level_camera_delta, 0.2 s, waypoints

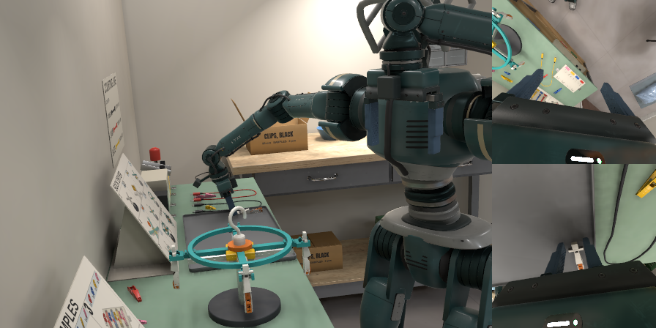R -89 613 1892, 26 96 3, -16 1 99, 34. L 248 204 936, 0 100 0, 63 0 -77, 110. Base. Camera 1476, -2 23 97, 100 7 0

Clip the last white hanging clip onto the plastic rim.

R500506500500500500500 L500500500 B500500500
